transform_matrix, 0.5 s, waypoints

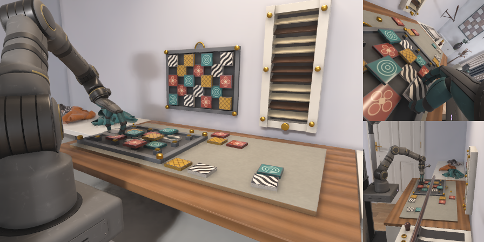R 418 193 68, 1 -2 -100, 2 -100 2, 51, tips 14 7 105, 17 70 105, 3 71 105. Base. Camera -126 -440 270, 82 54 -21, 55 -84 -1
matrix: 1.000 0.023 0.006 0.418 0.023 -1.000 -0.015 0.193 0.005 0.015 -1.000 0.068; gripper: 0.051; thumb: 0.014 0.007 0.105; index: 0.017 0.070 0.105; middle: 0.003 0.071 0.105
base: 0.000 0.000 0.000

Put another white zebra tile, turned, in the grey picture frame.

matrix: 1.000 0.010 -0.005 0.415 0.010 -1.000 -0.007 0.195 -0.005 0.007 -1.000 0.068; gripper: 0.037; thumb: 0.014 0.023 0.104; index: 0.017 0.061 0.104; middle: 0.003 0.066 0.104
